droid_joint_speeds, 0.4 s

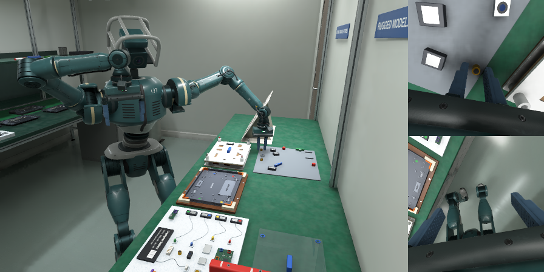R joints 130 37 -100 103 -56 97 -115, 392 -141 344, 0 0 -100, 0 -100 0, 110. L joints 34 111 -81 87 -64 49 -61, 188 665 24, 0 0 -100, -49 -87 0, 26. Torso joints 367. Base. Camera 1384 -361 616, -83 45 -32, 48 88 0

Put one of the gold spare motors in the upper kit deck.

[0.00, 0.00, 0.00, 0.00, 0.00, 0.00, 0.00, 0.00, 0.00, 0.00, 0.00, -0.01, 0.00, 0.00, 0.00, 1.00, 0.000, 0.000, 0.000, 0.000]
